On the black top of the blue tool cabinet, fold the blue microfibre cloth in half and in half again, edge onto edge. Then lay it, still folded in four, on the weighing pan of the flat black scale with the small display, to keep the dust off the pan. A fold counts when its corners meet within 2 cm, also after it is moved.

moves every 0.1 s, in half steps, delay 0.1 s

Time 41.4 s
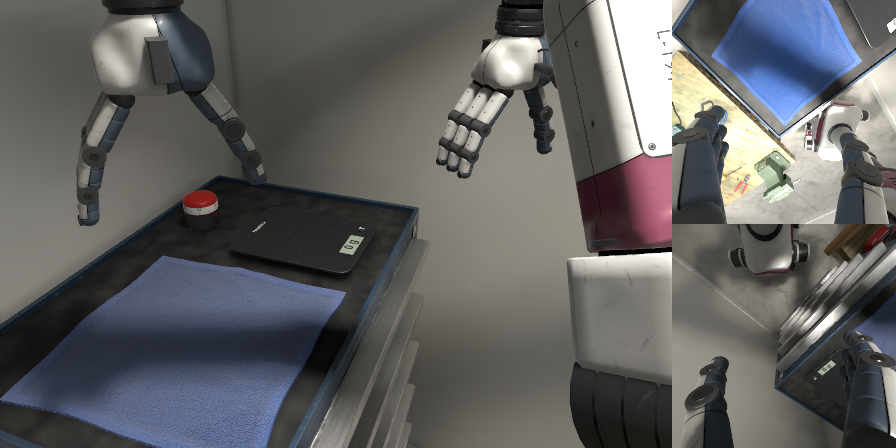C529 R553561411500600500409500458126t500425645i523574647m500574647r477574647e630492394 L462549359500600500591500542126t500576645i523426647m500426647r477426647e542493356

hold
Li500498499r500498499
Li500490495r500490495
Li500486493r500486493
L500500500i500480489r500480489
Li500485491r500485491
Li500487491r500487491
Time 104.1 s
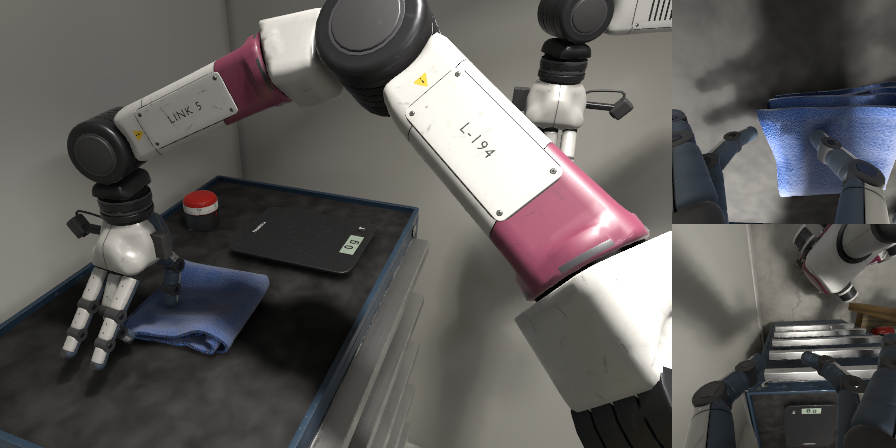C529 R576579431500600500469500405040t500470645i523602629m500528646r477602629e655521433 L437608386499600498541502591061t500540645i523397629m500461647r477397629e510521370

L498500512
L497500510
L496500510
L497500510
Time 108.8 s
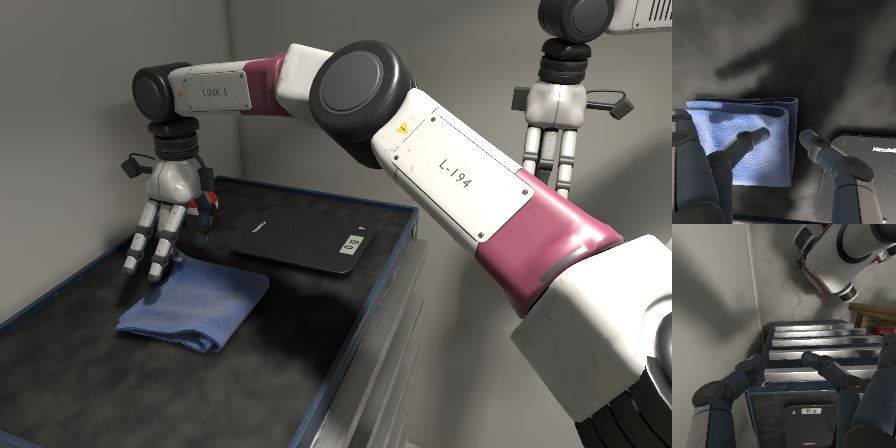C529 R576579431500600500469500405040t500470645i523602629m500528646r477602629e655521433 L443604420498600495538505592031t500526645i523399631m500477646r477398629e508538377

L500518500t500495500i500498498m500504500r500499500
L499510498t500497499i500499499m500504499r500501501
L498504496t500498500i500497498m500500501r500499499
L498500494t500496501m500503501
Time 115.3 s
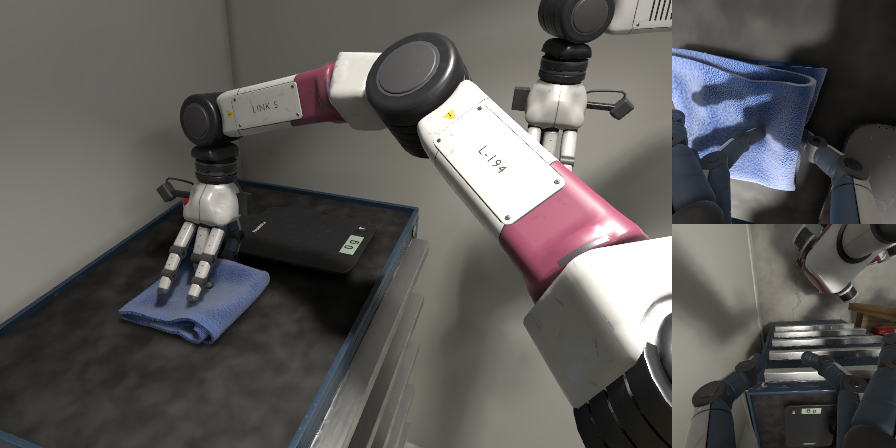C529 R576579431500600500469500405040t500470645i523602629m500528646r477602629e655521433 L454612416494599485534516593034t500522645i523397629m500471647r477399630e522536383

Lt500495500
Lt500495500m500500501
hold
Lt500495500m500500501
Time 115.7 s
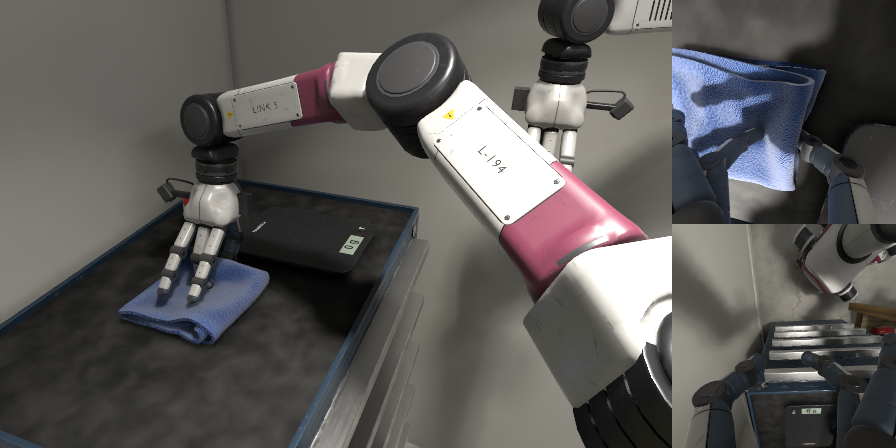C529 R576579431500600500469500405040t500470645i523602629m500528646r477602629e655521433 L454612417494599485534516593030t500517645i523397629m500470646r477399630e522536383

Lt500495500
hold
Lt500495500
Lt500495500
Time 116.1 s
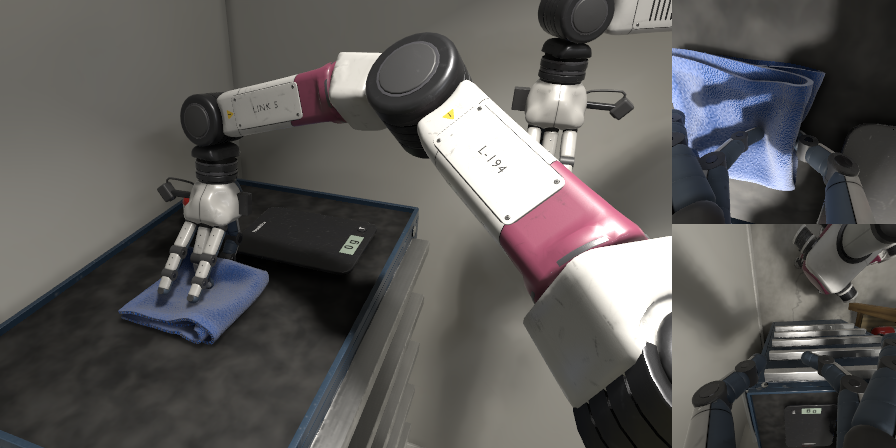C529 R576579431500600500469500405040t500470645i523602629m500528646r477602629e655521433 L454612417494599485534516593025t500513645i523397629m500470647r477399630e522536383

Lt500495500
Lt500495500
Lt500495500
Lt500495500
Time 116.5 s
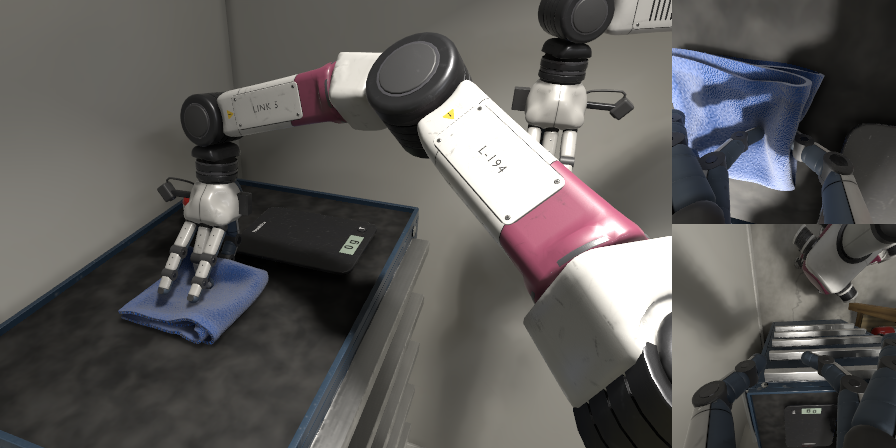C529 R576579431500600500469500405040t500470645i523602629m500528646r477602629e655521433 L454612417494599485534516593021t500508645i523397629m500469647r477399630e522536383

Lt500495500
Lt500499499m500502499
Lt500496498i500502502m500508498r500500499
Lt500493496i500504504m500514497r500503502
Lt500492496i500506505m500515497r500506505
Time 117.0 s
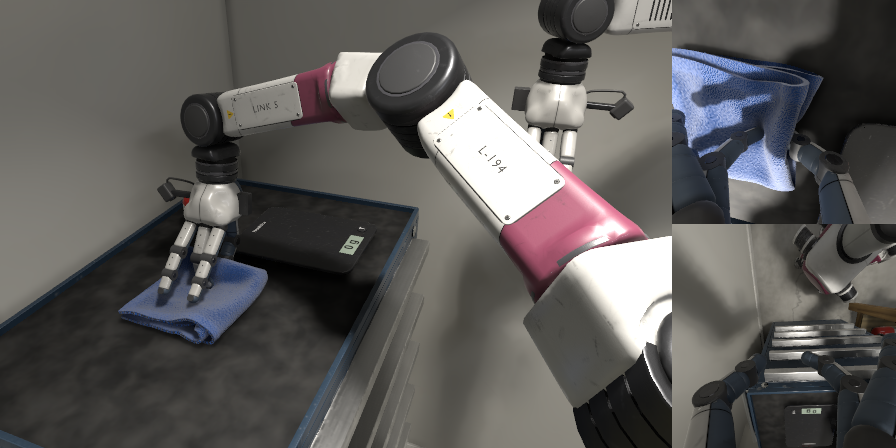C529 R576579431500600500469500405040t500470645i523602629m500528646r477602629e655521433 L454612417494599485534516593018t500505645i523397629m500470646r477399631e522536383

Li500506505r500506505
Li500506505r500505504
Li500506505r500504503
Li500507505
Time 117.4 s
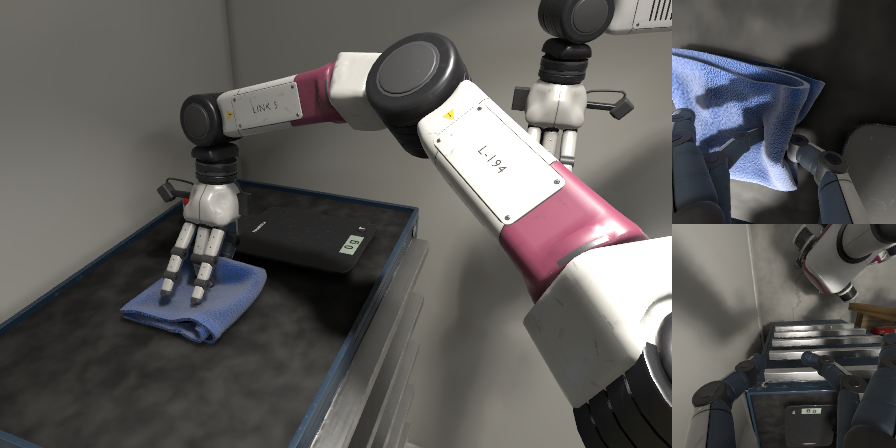C529 R576579431500600500469500405040t500470645i523602629m500528646r477602629e655521432 L454612417494599485534516593011t500502643i523404634m500473646r477407637e522536383

L500500504i500507505
L508478519r500502501
L516450534i500505503
L534438540i500503502
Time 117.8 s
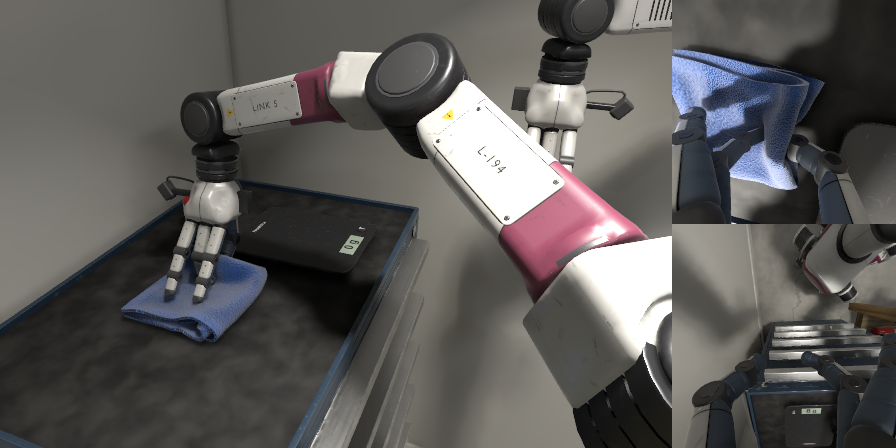C529 R576579431500600500469500405040t500470645i523602629m500528646r477602629e655521433 L454611418495599485534516593010t500502643i523411640m500474646r477410640e522536383

L550442538m500511497r500503502
L565456532i500502501r500504502
L574468528i500501500
L574478535501500502500r500502501
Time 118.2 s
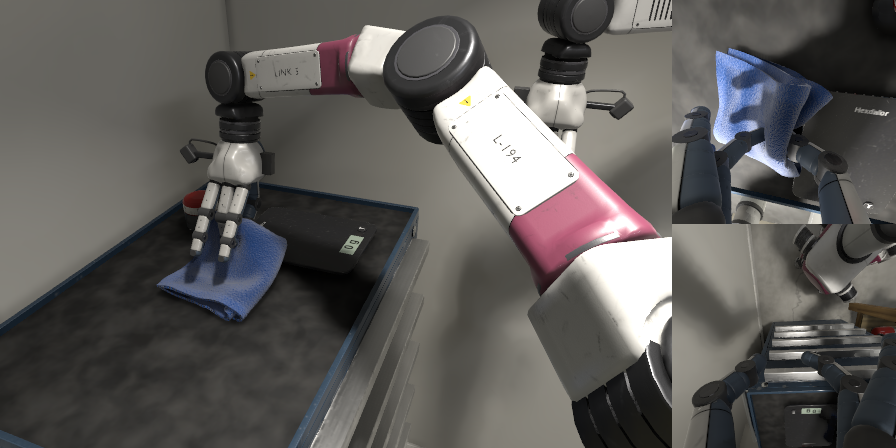C529 R576579431500600500469500405040t500470645i523602629m500528646r477602629e655521432 L464599426494599486534516593010t500502643i523414642m500474646r477413641e528532384

L567484548503500503500i500502501r500503501
L553494562506502504500i500504502r500503502
L540502572506502504500
L530508580507500506500r500503501
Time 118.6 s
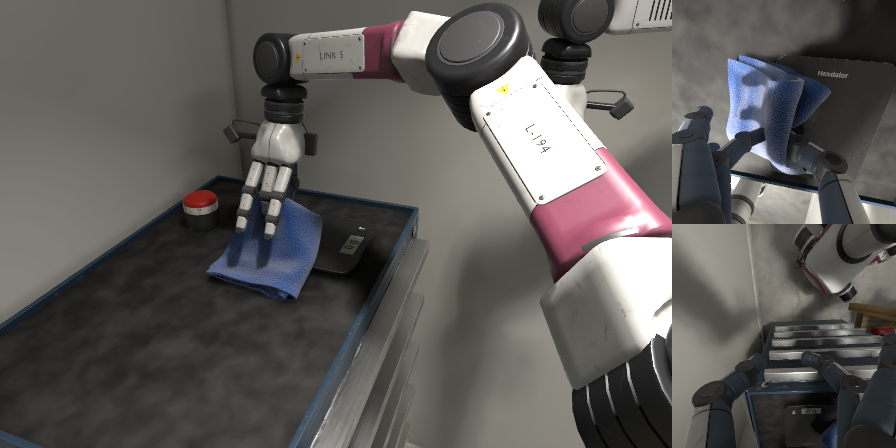C529 R576579431500600500469500405040t500470645i523602629m500528646r477602629e655521432 L479595438491599488534514593010t500502643i523417643m500474646r477418643e537532386

L525512583509500507500i500503501r500501500
L523522579514502507500t500494498
L522532571516502508500i500502501r500502501
L519538557513502506500i500502501
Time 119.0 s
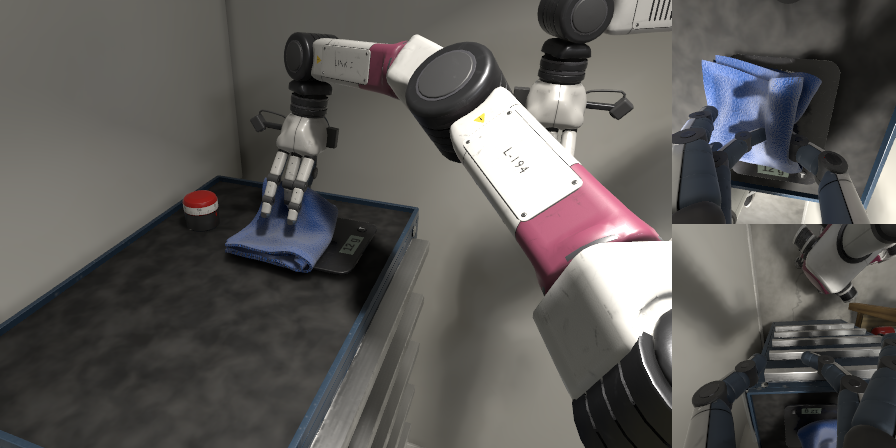C529 R576579431500600500469500405040t500470645i523602629m500528646r477602629e655521432 L483598452487599494534510594010t500502643i523421644m500475646r477419644e533540388

L514536540508500503500m500511497
L506524519m500512497
L500510506t500493497
hold
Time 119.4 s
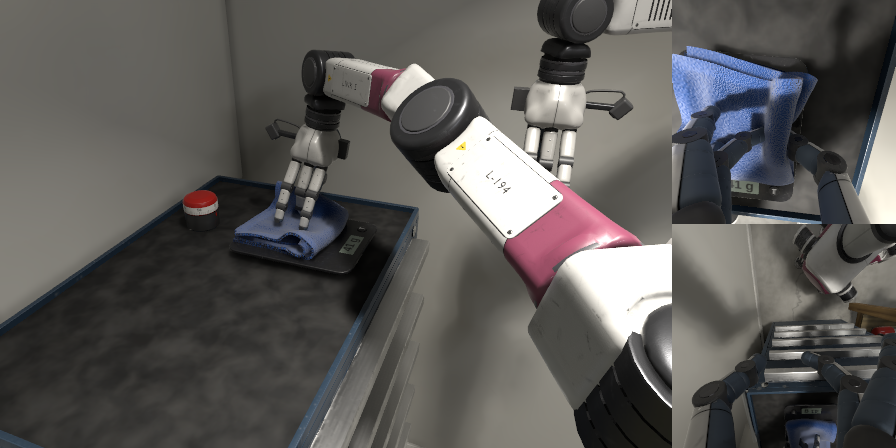C529 R576579431500600500469500405040t500470645i523602629m500528646r477602629e655521432 L486605461484599500534506594010t500502644i523422645m500475646r477421645e529549389

hold
L500502500502500499500
hold
hold
